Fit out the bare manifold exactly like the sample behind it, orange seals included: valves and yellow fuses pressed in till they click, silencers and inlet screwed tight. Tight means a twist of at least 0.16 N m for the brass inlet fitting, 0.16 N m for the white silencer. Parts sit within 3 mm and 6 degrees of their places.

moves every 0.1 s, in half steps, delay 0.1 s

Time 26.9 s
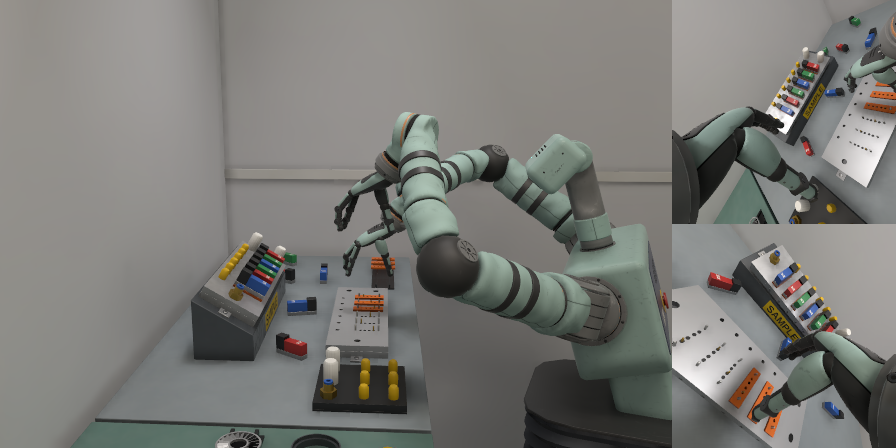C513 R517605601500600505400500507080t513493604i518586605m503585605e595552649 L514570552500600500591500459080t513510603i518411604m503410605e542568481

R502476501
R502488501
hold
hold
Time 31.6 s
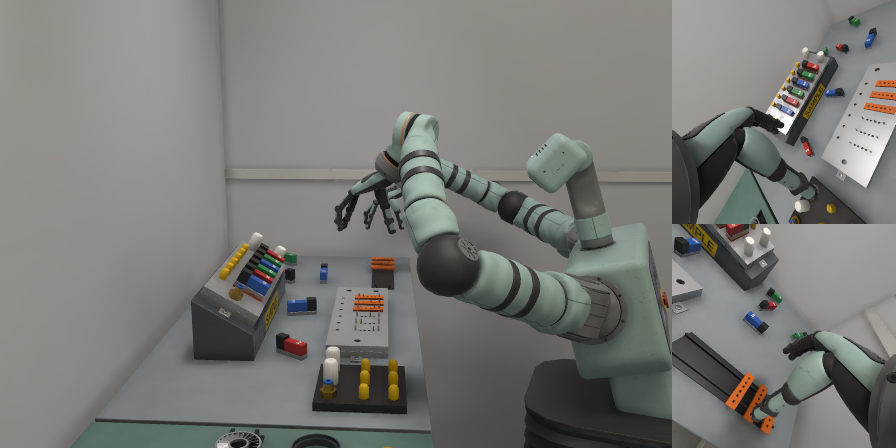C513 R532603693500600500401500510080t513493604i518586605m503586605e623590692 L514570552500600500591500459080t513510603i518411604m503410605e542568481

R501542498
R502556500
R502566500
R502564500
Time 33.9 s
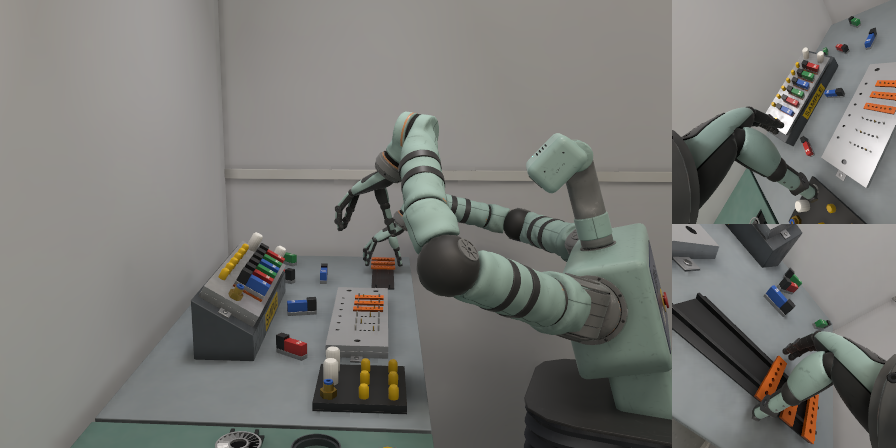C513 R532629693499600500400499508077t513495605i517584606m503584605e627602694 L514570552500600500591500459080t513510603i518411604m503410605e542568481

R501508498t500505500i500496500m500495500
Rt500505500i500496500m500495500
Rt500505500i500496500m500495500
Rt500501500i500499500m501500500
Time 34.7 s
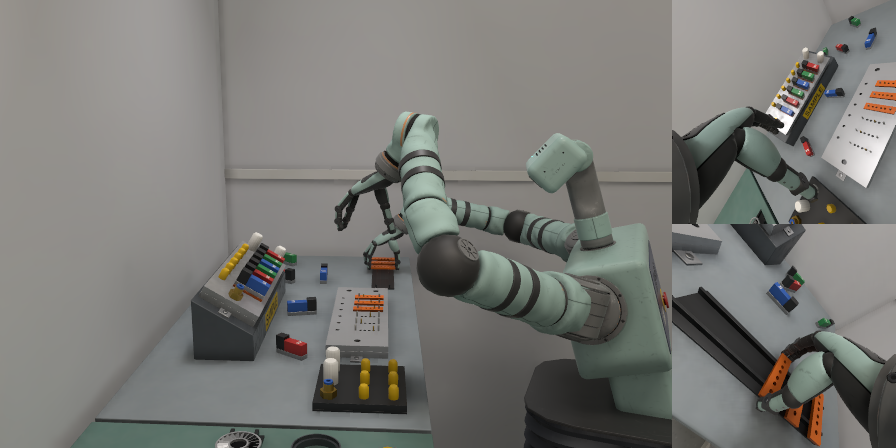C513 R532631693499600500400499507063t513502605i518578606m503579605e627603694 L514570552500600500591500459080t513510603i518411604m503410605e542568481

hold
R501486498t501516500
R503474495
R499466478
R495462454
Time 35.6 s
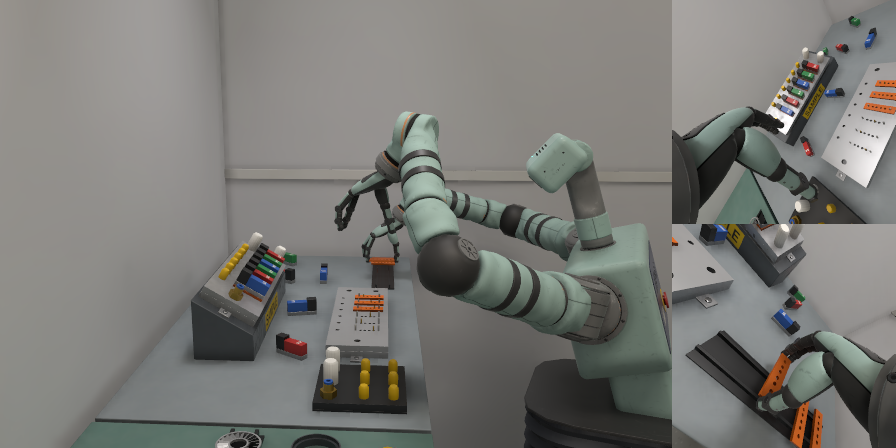C513 R530622678499600500400499508063t513502605i518578606m503578605e623598693 L514570552500600500591500459080t513510603i518411604m503410605e542568481

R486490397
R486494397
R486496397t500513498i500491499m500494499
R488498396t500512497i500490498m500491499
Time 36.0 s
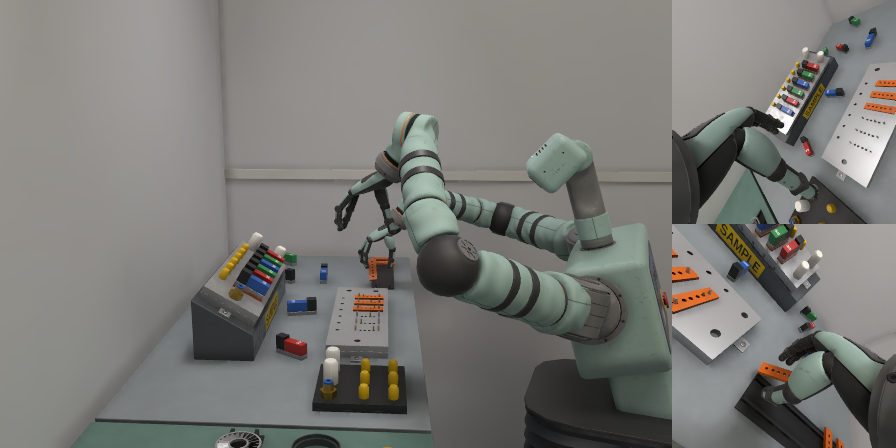C513 R526620653500600501400499508041t514517605i517568606m503572605e610596686 L514570552500600500591500459080t513510603i518411604m503410605e542568481

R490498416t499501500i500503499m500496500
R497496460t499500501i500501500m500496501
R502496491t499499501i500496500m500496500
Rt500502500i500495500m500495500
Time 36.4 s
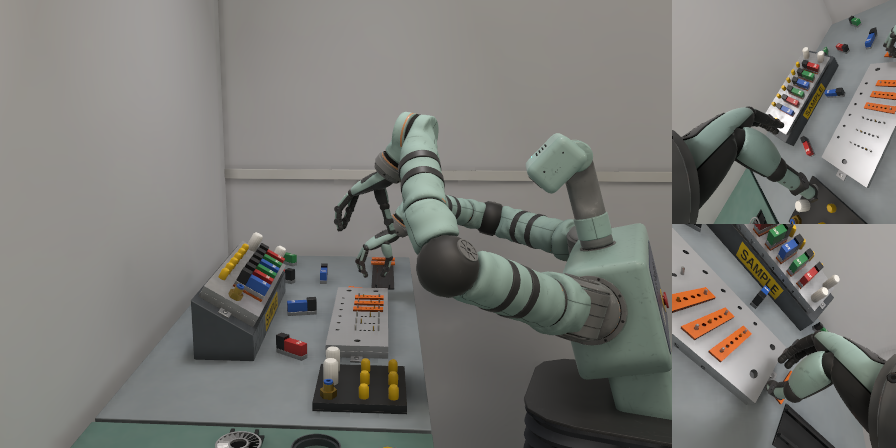C513 R524620639500600501400500508032t513522604i517566605m503566605e604595682 L514570552500600500591500459080t513510603i518411604m503410605e542568481

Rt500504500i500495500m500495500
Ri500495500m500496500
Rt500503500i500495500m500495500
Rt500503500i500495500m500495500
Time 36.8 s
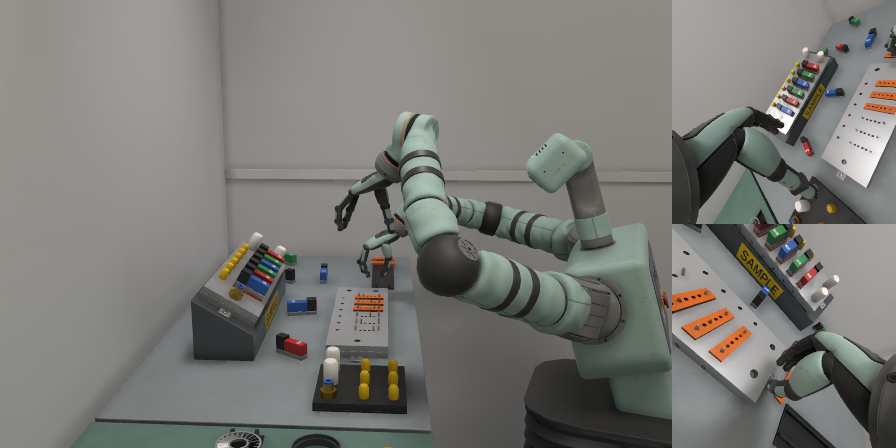C513 R524620639499600500400499507021t513525604i517558605m504560605e604595682 L514570552500600500591500459080t513510603i518411604m503410605e542568481

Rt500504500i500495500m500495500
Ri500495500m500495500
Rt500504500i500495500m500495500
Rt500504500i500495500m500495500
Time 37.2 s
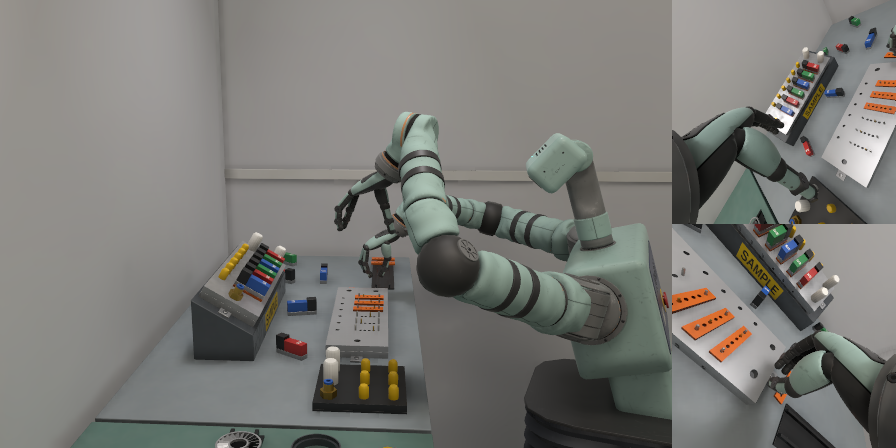C513 R524620639499600500400499507012t513529604i517553605m504554605e604595682 L514570552500600500591500459080t513510603i518411604m503410605e542568481

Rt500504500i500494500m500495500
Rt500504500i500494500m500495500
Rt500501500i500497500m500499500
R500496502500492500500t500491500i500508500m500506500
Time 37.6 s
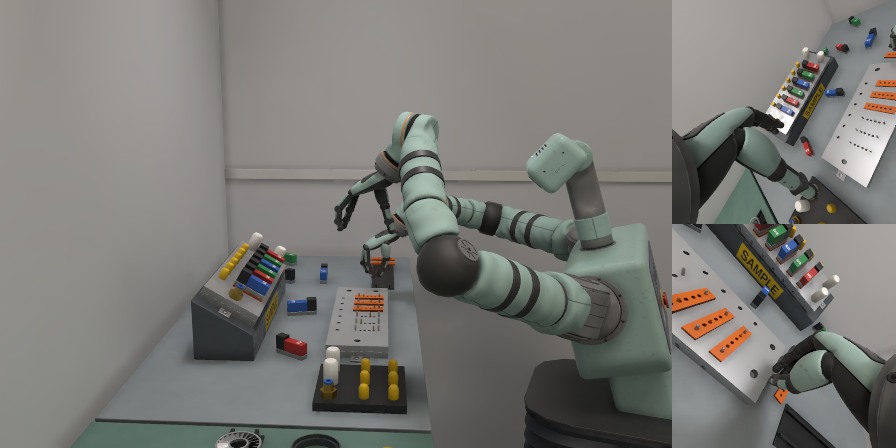C513 R524620639499600500400499507001t513533605i517546606m504548605e604595682 L514570552500600500591500459080t513510603i518411604m503410605e542568481

R497496507500482500500i500510500
R496498511500474500500t500494500i500506500m500503500
R495498514500466500500t500499500
R495498515500464500500t500496500i500504500m500504500
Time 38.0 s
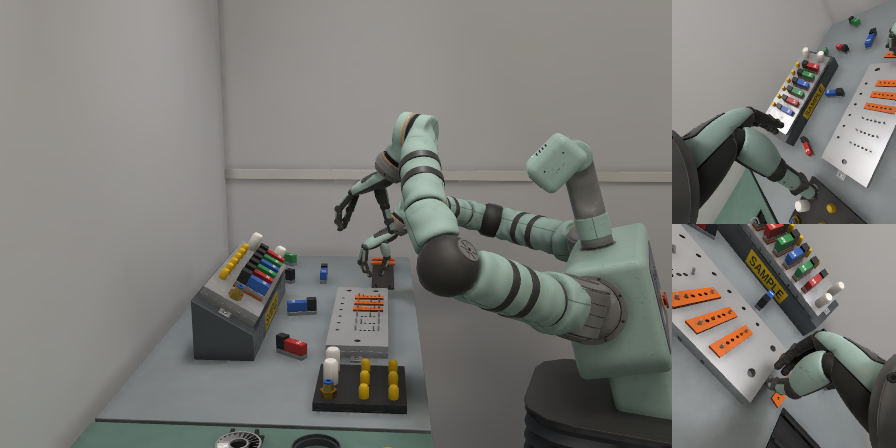C513 R523620640500600500400500492015t513526605i517553606m504553605e605598683 L514570552500600500591500459080t513510603i518411604m503410605e542568481

R495498514500464502500t500497500m500504500
R495500514500462502500t500494500i500505500m500505500
R493500514500462500500t500498500
R493500514500464500500t500495500i500504500m500504500
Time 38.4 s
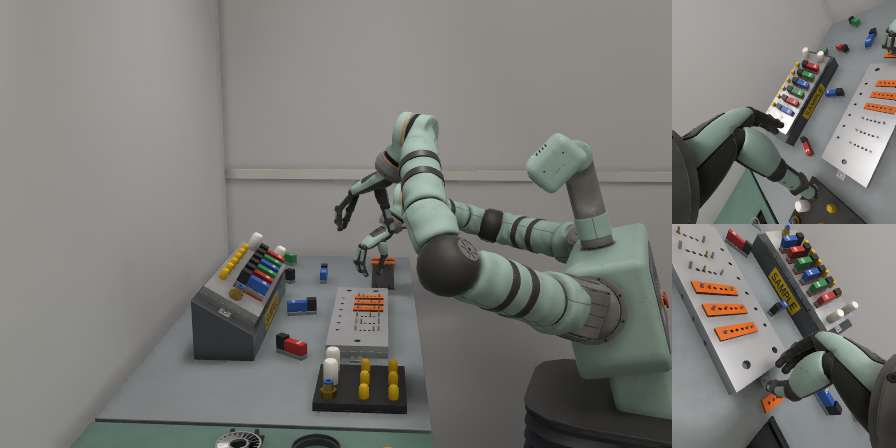C513 R521620643499600500406499467022t513523605i517557606m504557605e605600683 L514570552500600500591500459080t513510603i518411604m503410605e542568481

R495500514500464500500t500498500i500502500
R495502514500462500500t500495500i500504500m500505500
R495504514500464500500t500499500i500502500m500502500
R495504514500464500500t500495500i500505500m500504500
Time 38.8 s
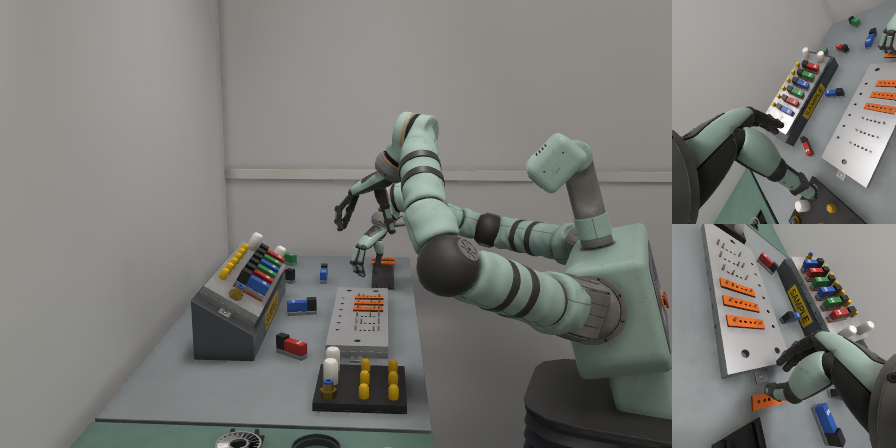C513 R519621647500600500421500439031t513518605i517561606m503562605e602603680 L514570552500600500591500459080t513510603i518411604m503410605e542568481

R495506514500464500500t500499500i500502500m500502500
R495508512500464500500t500494500i500505500m500504500
R495508514502464501500t500499500i500501500m500502500
R495508514502464501500t500494500i500504500m500504500
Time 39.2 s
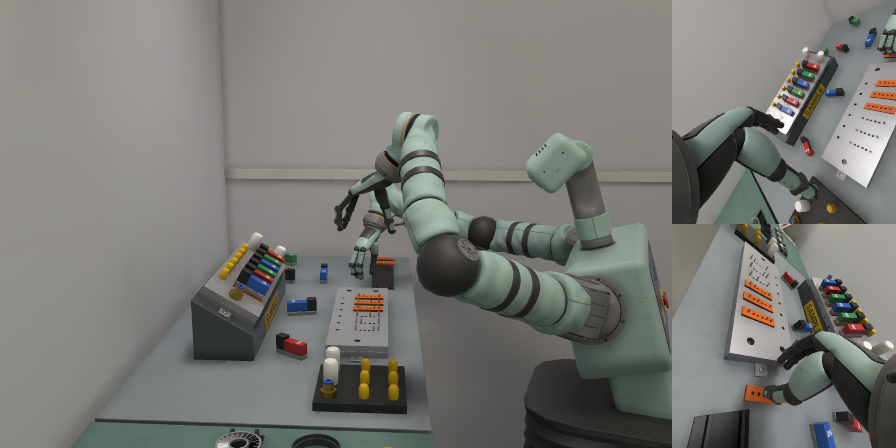C513 R517623650500600499441499420038t512514605i517565606m503565605e597604676 L514570552500600500591500459080t513510603i518411604m503410605e542568481

R495510512500464500500t500499500i500500499m500501500
R495512512500464500500t500494500i500505500m500505500
R495514512502464500500t500498500i500501500m500502500
R498512509502470500500t500494500i500506500m500505500
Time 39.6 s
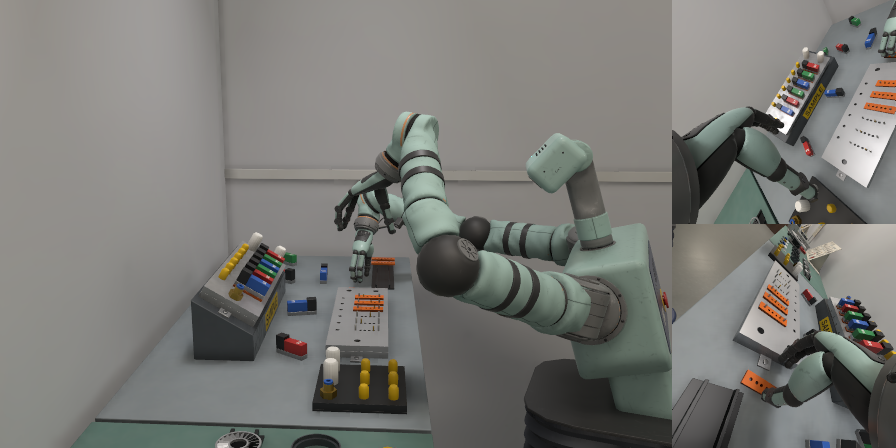C513 R515627653500600499465499406046t512511605i518568606m503569605e590601667 L514570552500600500591500459080t513510603i518411604m503410605e542568481

R501510506502478500500t500490500i500510500m500509500
R503504503502488501500
hold
hold
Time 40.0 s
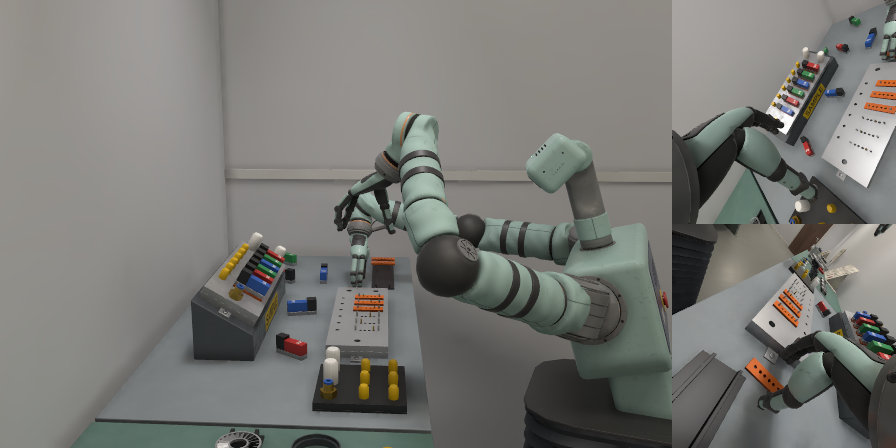C513 R514629654500600500479500402062t512502605i518577606m503577605e586599663 L514570552500600500591500459080t513510603i518411604m503410605e542568481

hold
hold
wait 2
R508498500
hold
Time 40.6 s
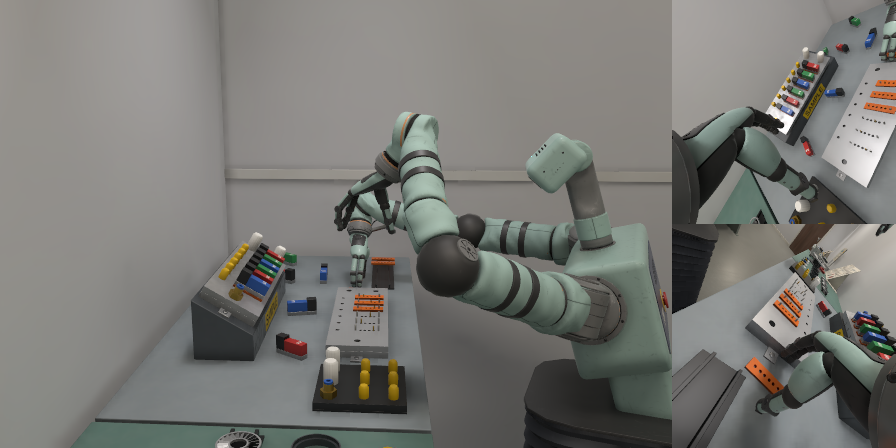C513 R515629654500600500479500402066t512500605i518579606m503578605e587599663 L514570552500600500591500459080t513510603i518411604m503410605e542568481

hold
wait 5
Rt501498500i499503500m500489498
Rt500494499i497507499m500470486
Rt500491499i496509499m501463469
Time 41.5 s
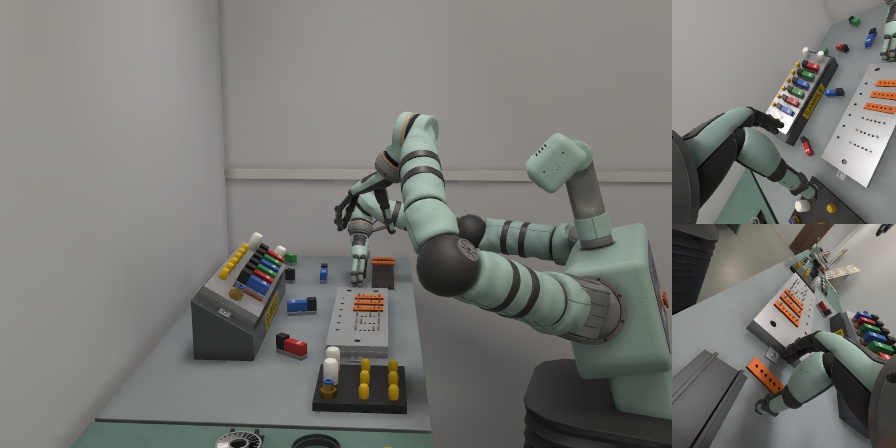C513 R515629654500600500479500402063t513498605i517582605m503565602e587600664 L514570552500600500591500459080t513510603i518411604m503410605e542568481

Rt500491499m502471464
Ri498504499
hold
Ri499503499m500498494
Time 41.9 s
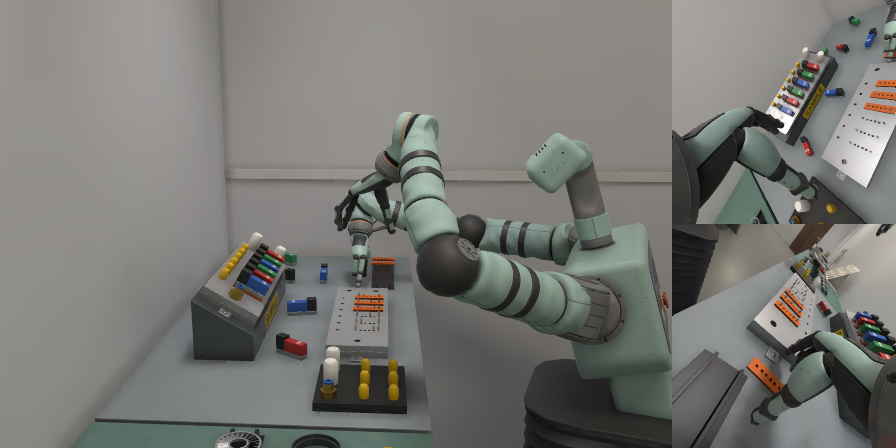C513 R515629655500600500479500402060t513490603i514587605m505537567e587600664 L514570552500600500591500459080t513510603i518411604m503410605e542568481

Ri499504498m500500496
Rt500508501i499494500m500500497
Rt500512497i499488493
Rt500515491i500488492
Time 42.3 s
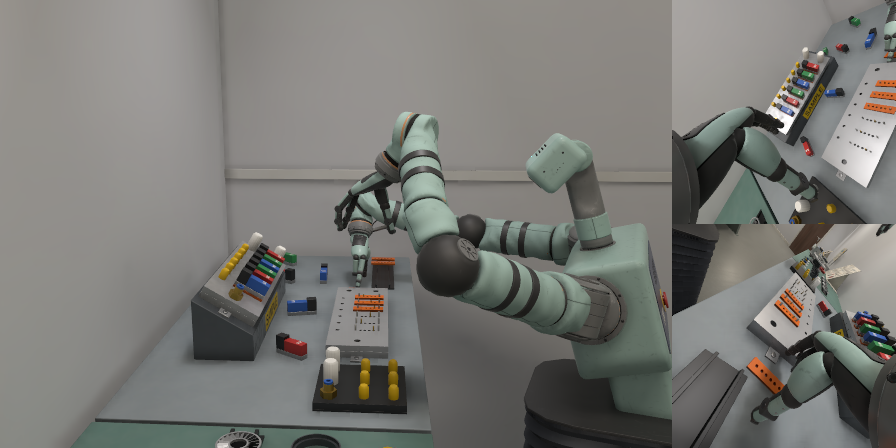C513 R515629654500600500479500402049t513496604i512579605m505536563e587600664 L514570552500600500591500459080t513510603i518411604m503410605e542568481

Rt500513487i501489487
Rt500510489i501491491
Rt501511494i501490495
Rt500506499i499500499
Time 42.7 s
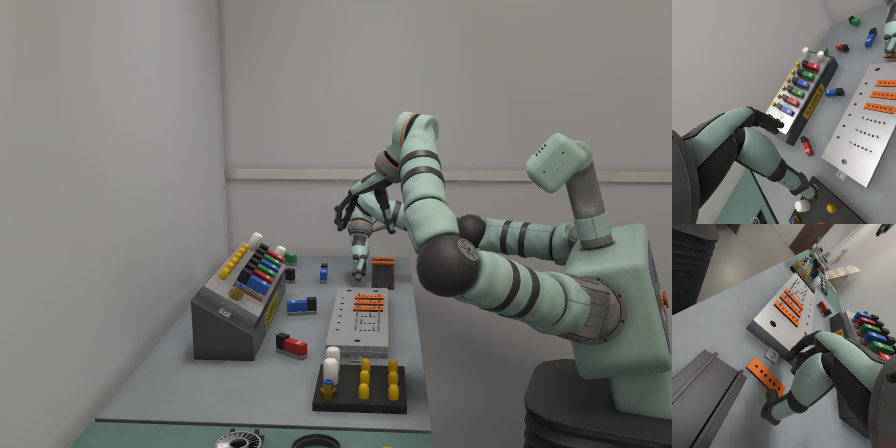C513 R515629654500600500479500402027t513511591i513566592m505536563e587600664 L514570552500600500591500459080t513510603i518411604m503410605e542568481

Rt500504499i500497499m500500498
Rt500502500i500496500m500500499
Rt500502500
Rt500502500m500500501
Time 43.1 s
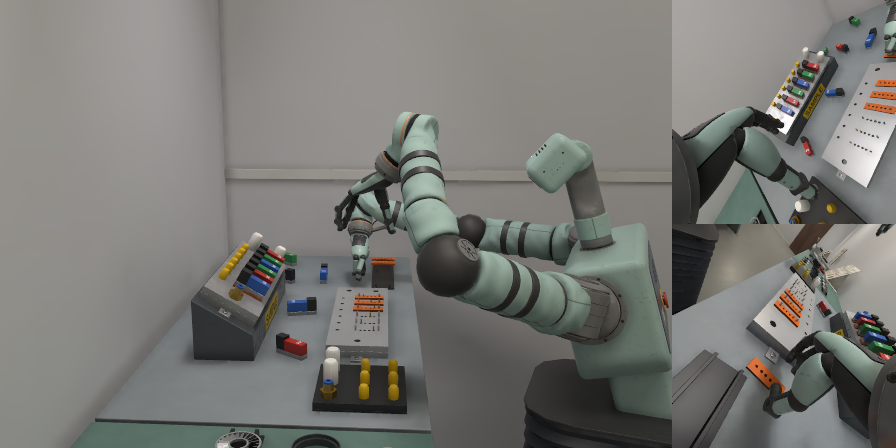C513 R515629654500600500479500402021t513516591i514562592m505536562e587600664 L514570552500600500591500459080t513510603i518411604m503410605e542568481

hold
Rt500501499i500497499m500500499
Rt500499500i500500499m500501500
R506502499t501501500i500501500m500500501
R505512497500502500500m500500501
R503520495t500501500
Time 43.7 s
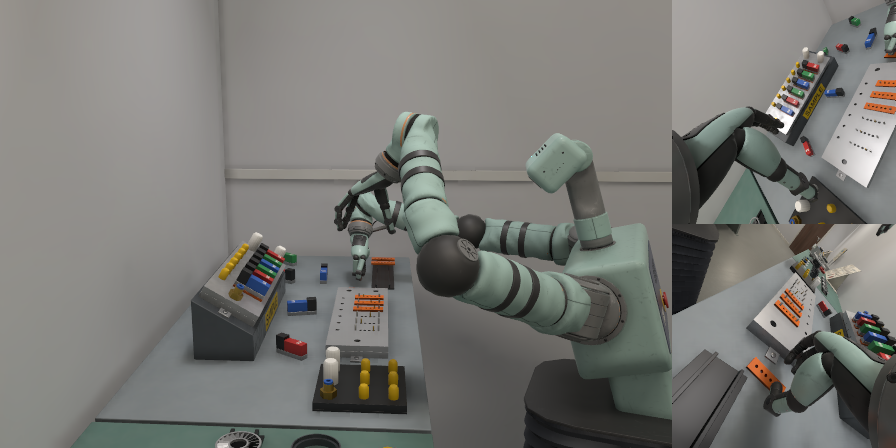C513 R515630654500600500479500402019t514518591i514560591m505537563e587601664 L514570552500600500591500459080t513510603i518411604m503410605e542568481

R503526495498504500500
R503526495
R504518499500502500500
R506512499
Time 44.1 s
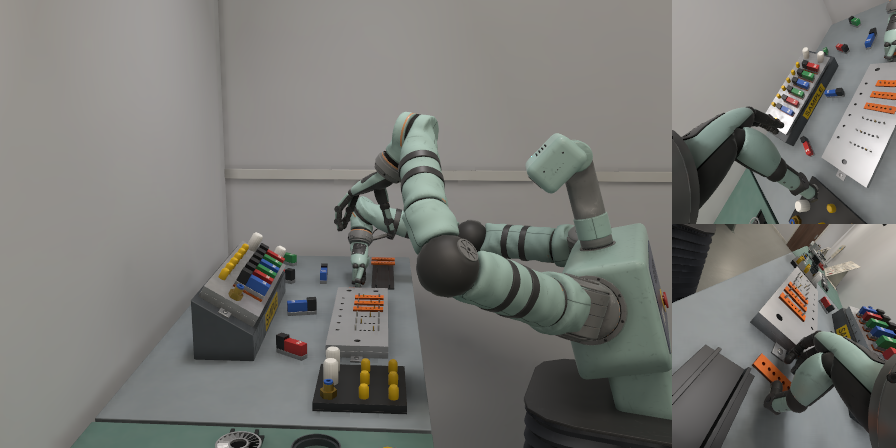C513 R515636654500600499476499403018t514518591i514561592m505537563e588605665 L514570552500600500591500459080t513510603i518411604m503410605e542568481

R506510499
R504506499
hold
hold
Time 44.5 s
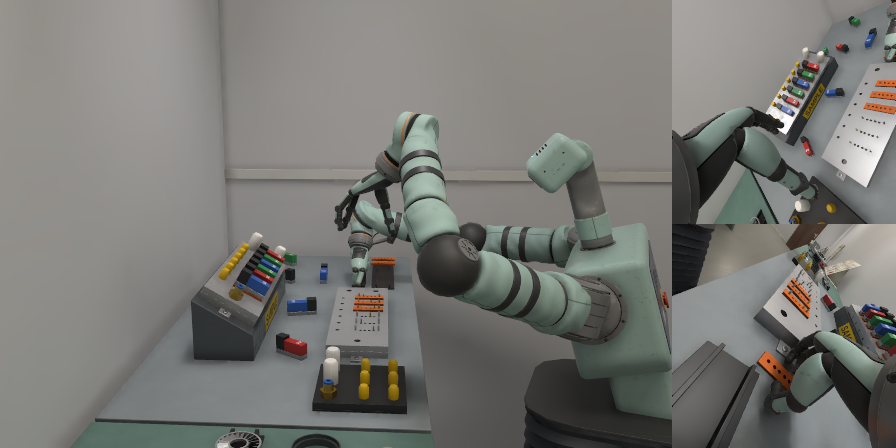C513 R515637653500600499476499403018t514518591i514560591m505537563e588605665 L514570552500600500591500459080t513510603i518411604m503410605e542568481

Rt501505500i501496501
hold
Ri500496501
Ri500496501
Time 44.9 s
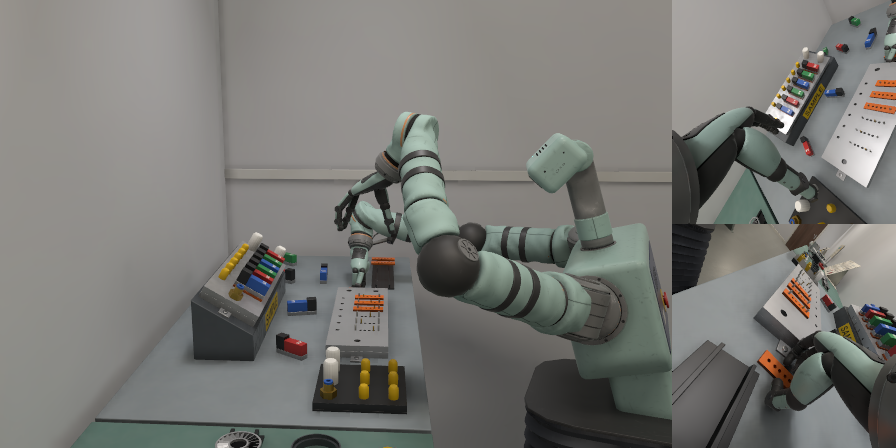C513 R515637653500600499476499403011t514522591i515556591m505537563e588606665 L514570552500600500591500459080t513510603i518411604m503410605e542568481

Rt500502500i500496501
Ri500496501
Ri500501500
Rt500500499i500499499m500500499
Rt500502498i500497498m500500497
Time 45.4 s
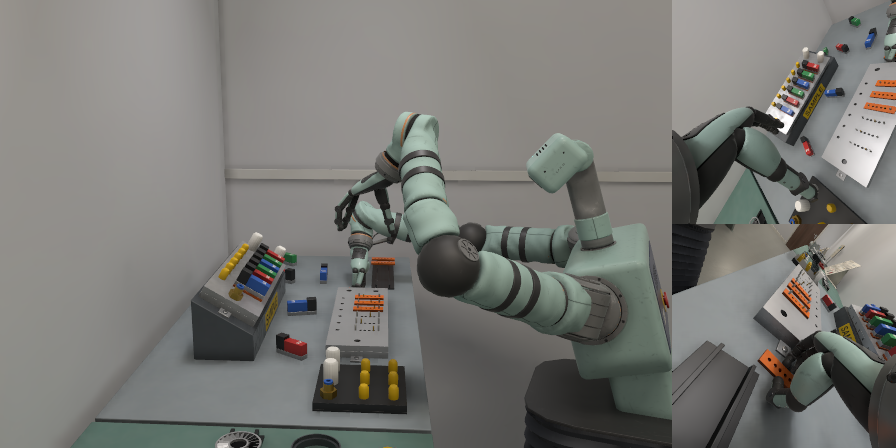C513 R515637653500600499476499403009t514524591i515554591m505536563e588606665 L514570552500600500591500459080t513510603i518411604m503410605e542568481

hold
Rt500503499m500500497
Ri500496500m500500497
hold
Rm500500497
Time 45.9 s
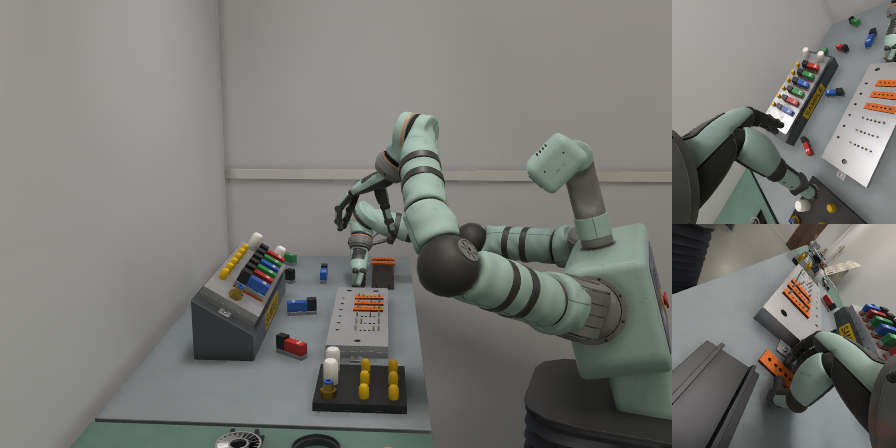C513 R515638653500600499476499403008t514524590i515553591m505537558e588606665 L514570552500600500591500459080t513510603i518411604m503410605e542568481

Ri501496499
R504500501t501503499m500500498
R504494501
R504486501
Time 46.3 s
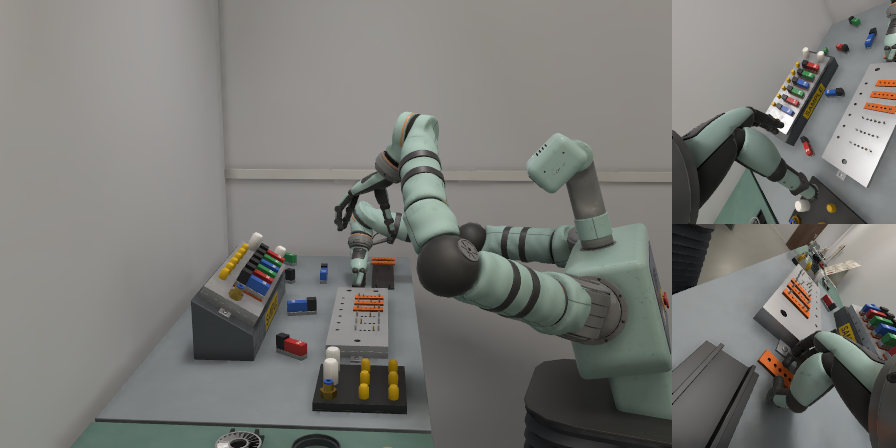C513 R515637653500600499476499403008t515524590i515553591m505537556e588606665 L514570552500600500591500459080t513510603i518411604m503410605e542568481

R506480501i500496499m500501499
R506478499
R506480499
R506478501
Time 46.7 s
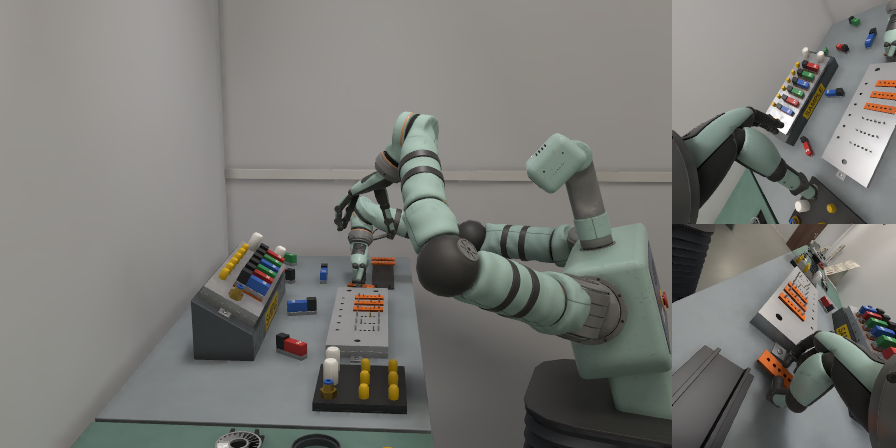C513 R515634653500600500476500403008t515524590i515553592m505537555e588604665 L514570552500600500591500459080t513510603i518411604m503410605e542568481

R509474502500498500500
R516464506500496500500
R528448512500494500500
R542448521500490500500
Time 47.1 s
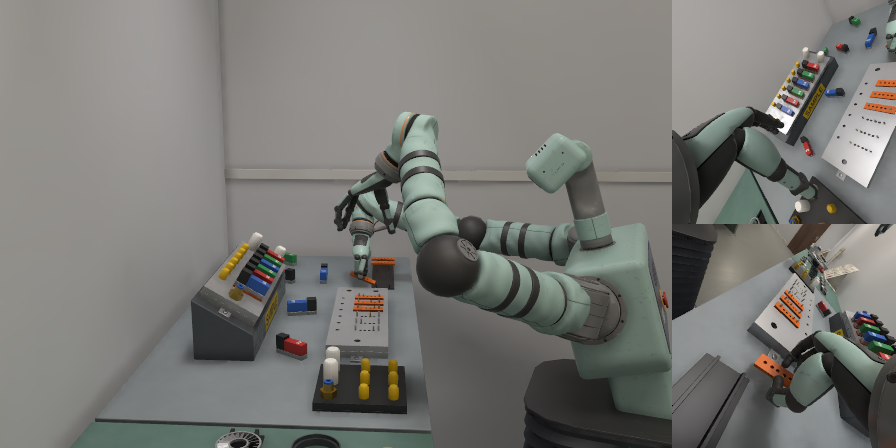C513 R517626655500600500479500402008t515524590i515552592m505538554e589600667 L514570552500600500591500459080t513510603i518411604m503410605e542568481

R554470526500488500500
R554500528500488500500
R543524525500490498500
R530532515500492498500
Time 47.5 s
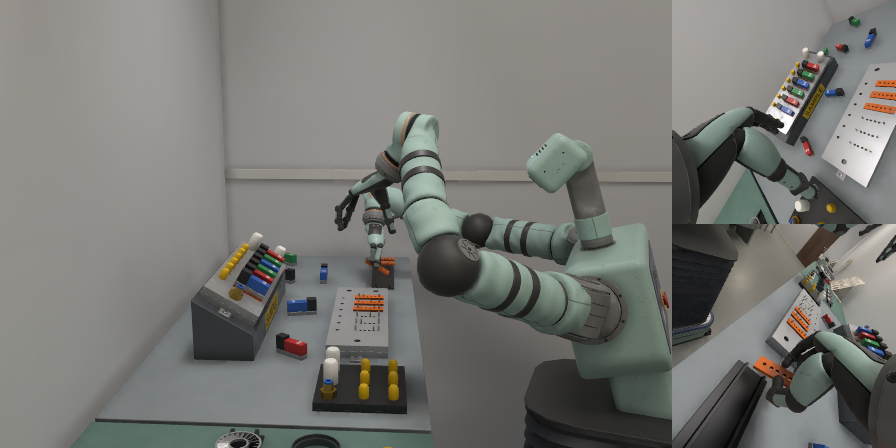C513 R527624660499600500486500401008t515524590i515552592m505538554e595601674 L514570552500600500591500459080t513510603i518411604m503410605e542568481

R518526508
R511516504
R508512500
R504514499
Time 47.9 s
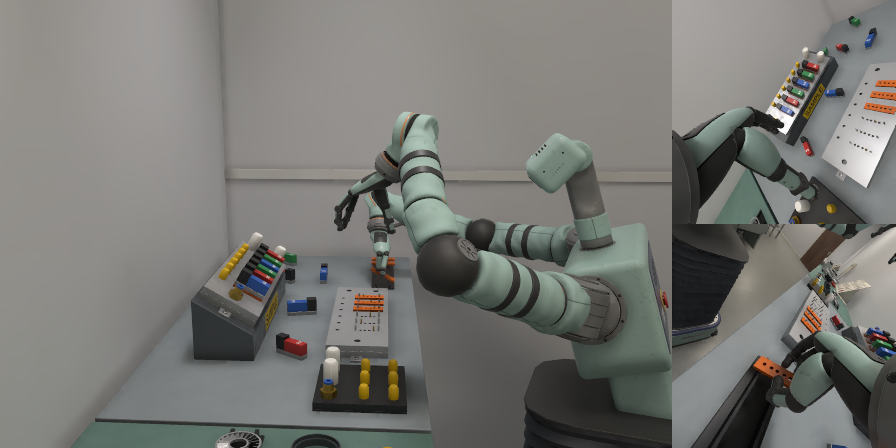C513 R530629662500600500489500401008t515524590i515552592m505538554e598605677 L514570552500600500591500459080t513510603i518411604m503410605e542568481

R502514500498498500500
R502512500t499503499i501496498
R504512499500500500500
R504508499t500502500i501498499
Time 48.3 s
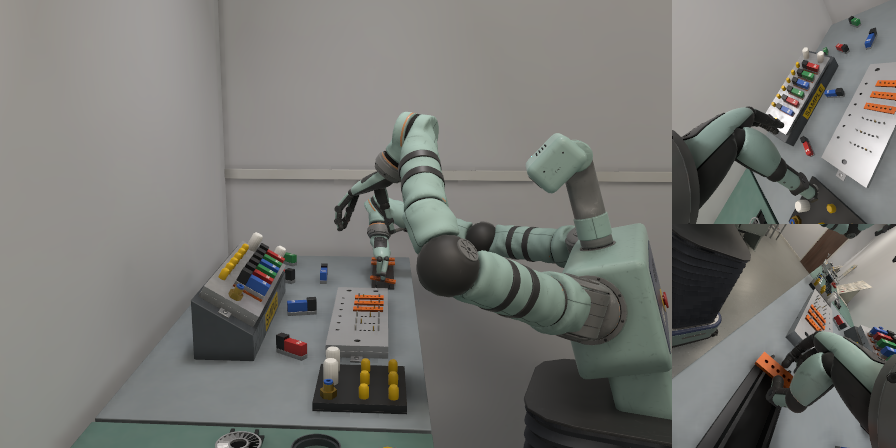C513 R530633662500600500490500401008t515524591i515552592m505538554e599608677 L514570552500600500591500459080t513510603i518411604m503410605e542568481

Rt501500500i499500500
Rt501499500i500501501
Rt500498500i499502501
Rt500497500i500503500
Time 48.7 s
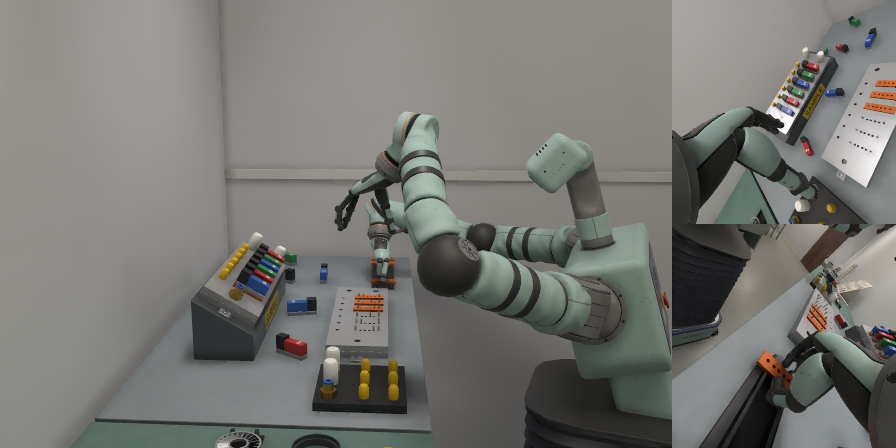C513 R530634662500600500490500401010t515523590i515553592m505538554e599608677 L514570552500600500591500459080t513510603i518411604m503410605e542568481

Rt500496500i500503500
Rt499494500i499507499m500499503
R504496499t499497500m500500505
Rm500500505
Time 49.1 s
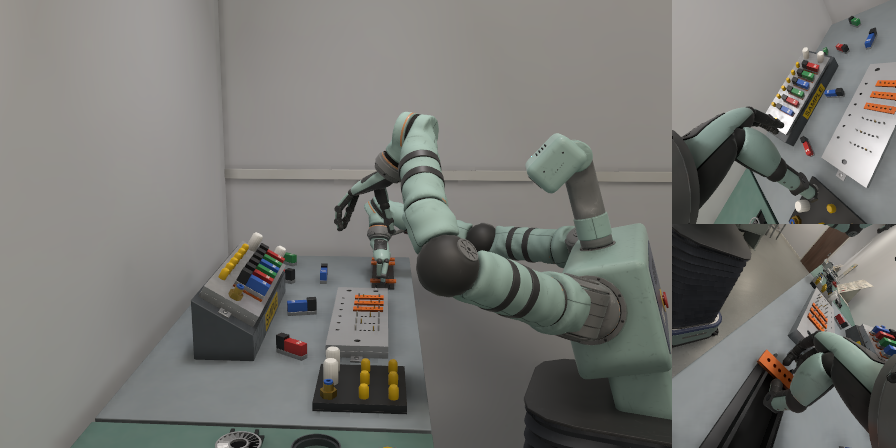C513 R530634662500600500490500401017t515518591i514558592m505537556e599609677 L514570552500600500591500459080t513510603i518411604m503410605e542568481

Ri500501500m500500505
R502494500
R502486500
R504478499
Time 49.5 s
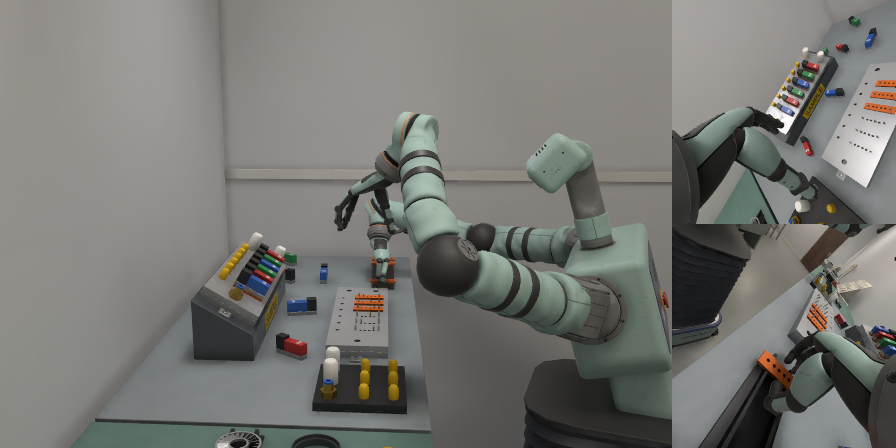C513 R530633662500600500490500401018t514518591i514561591m505537562e599608677 L514570552500600500591500459080t513510603i518411604m503410605e542568481

R504470499
R504470499
R504476499
R502486500
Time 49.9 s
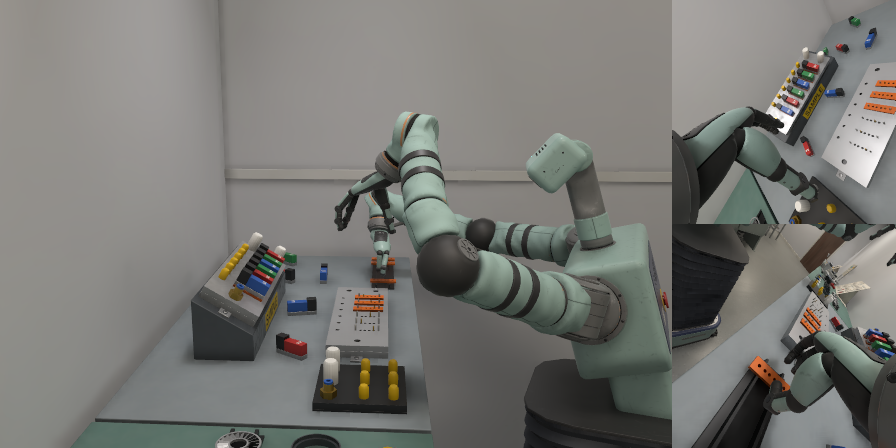C513 R530628662500600500490500401018t514518591i514561591m505537562e598605677 L514570552500600500591500459080t513510603i518411604m503410605e542568481

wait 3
R504496499
hold
hold
R502496500
hold
hold
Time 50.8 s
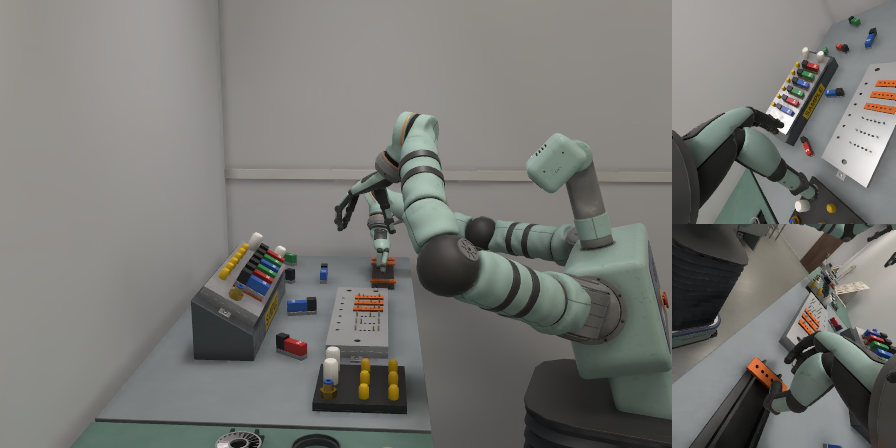C513 R530627662500600500490500401018t514518591i514561591m505537562e598604676 L514570552500600500591500459080t513510603i518411604m503410605e542568481

hold
Rt500499503i500503504m500500503
Rt500492510i500511511m499503518
Rt501481513i501521513m498516534
Rt500475510i503524508m498542538
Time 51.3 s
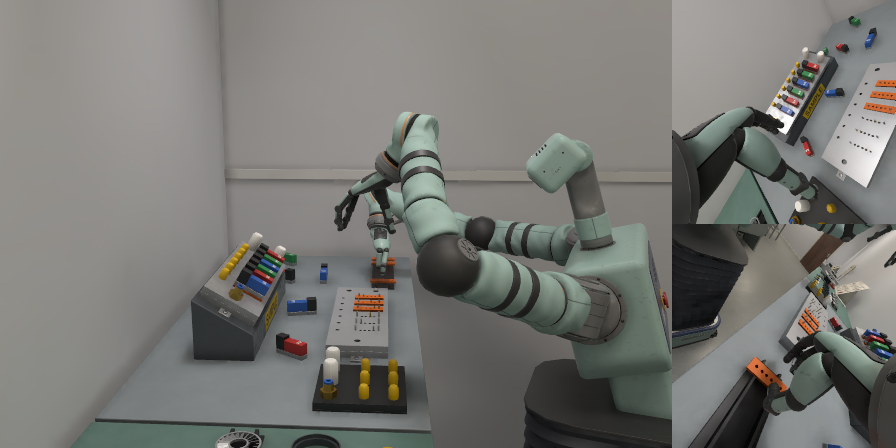C513 R530627662500600500490500401033t514510600i514573603m504539580e598604677 L514570552500600500591500459080t513510603i518411604m503410605e542568481

Rt500479503i504514502m499549525
Rt498488499i503507499m500534509
Rm500519501
hold
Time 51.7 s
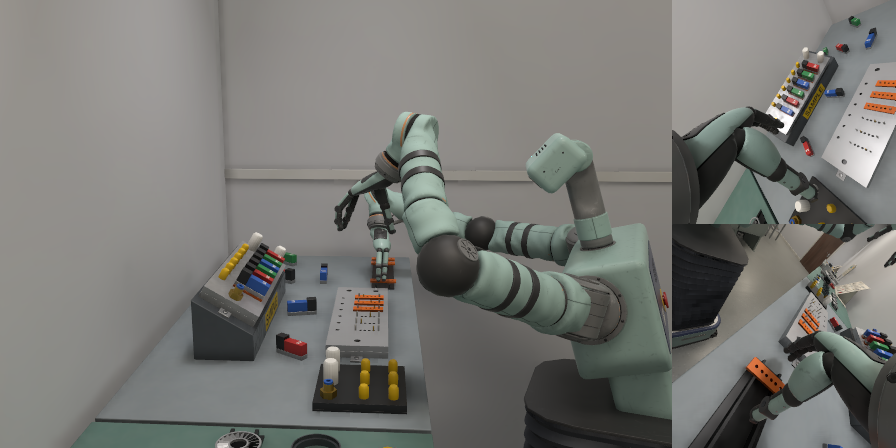C513 R530627662500600500490500401081t513490603i517588604m503584605e598604677 L514570552500600500591500459080t513510603i518411604m503410605e542568481

Rm500504500
hold
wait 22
R504496499500512500500t500501500
R504496499500522500500
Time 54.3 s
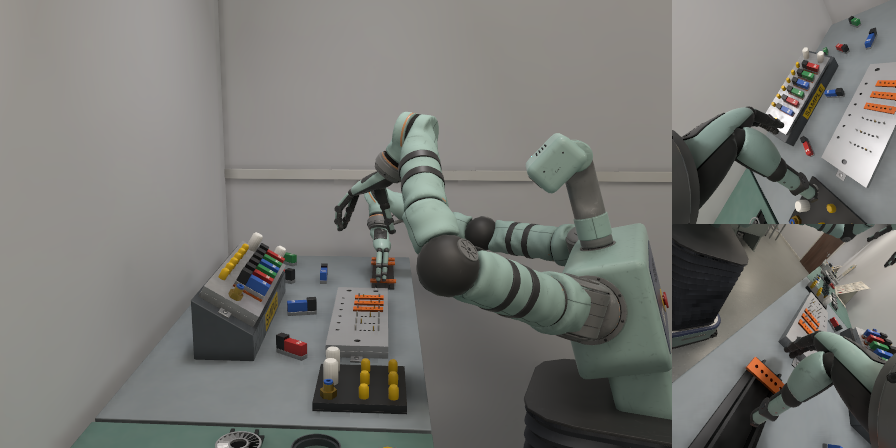C513 R529627662500600500488500401081t513489603i517589604m503590606e599604677 L514570552500600500591500459080t513510603i518411604m503410605e542568481

R504498499500530500500
R504498499500534500500i500499501m500499500
R504496499500536500500
R504496499500536500500
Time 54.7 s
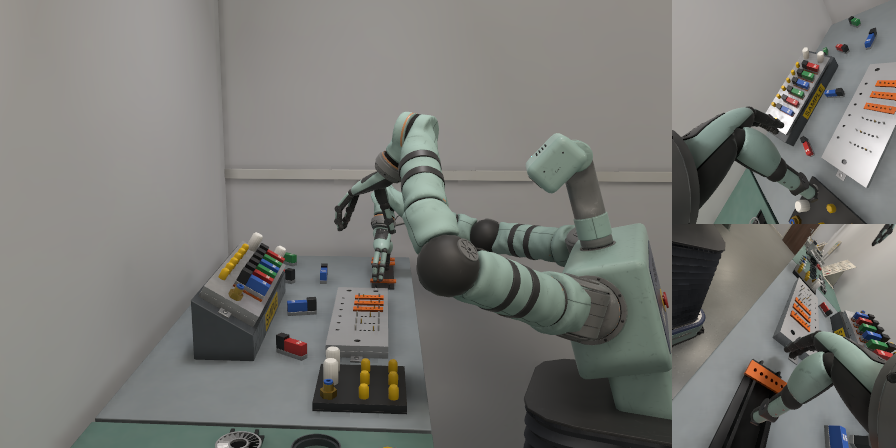C513 R530627662500600500469500405081t512490603i518589604m503589605e602607680 L514570552500600500591500459080t513510603i518411604m503410605e542568481

R504496499499536502500
R502496500499536502500t500501501m500499500
R502496501500536500500
R504498499500536500500
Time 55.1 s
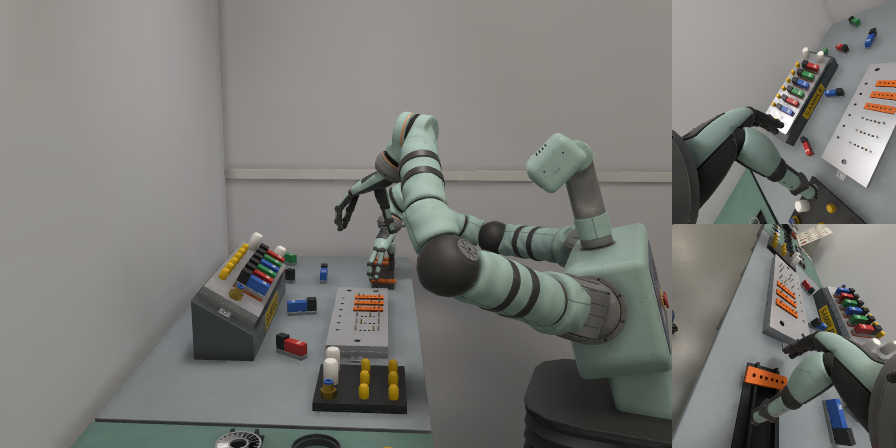C513 R530626662500600500444500417081t512490603i517586605m503589605e609609685 L514570552500600500591500459080t513510603i518411604m503410605e542568481

R504498499500536500500
R502496500500536500500i500501500m500499500
R502496500498536500500
R504496499498536500500
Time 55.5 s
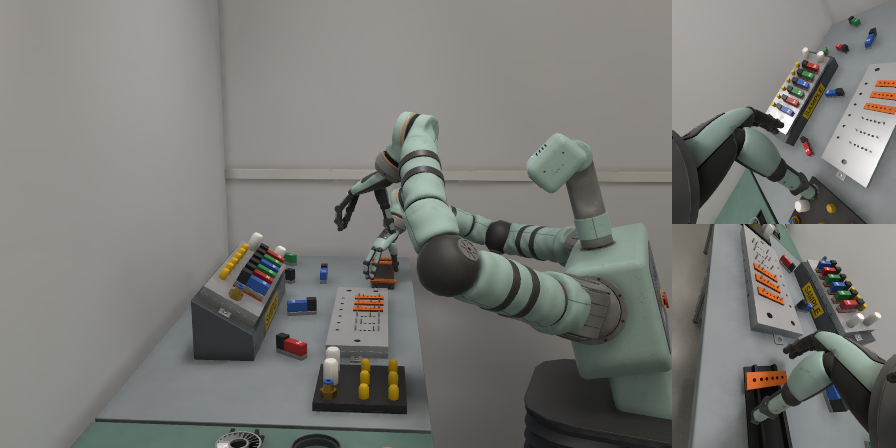C513 R530627662500600500423500436081t513491604i517587605m503588605e613609688 L514570552500600500591500459080t513510603i518411604m503410605e542568481

R503496497500536500500
R504496499500536500500t500501500i500499500m500499500
R502496500500536500500
R502496500500534500500
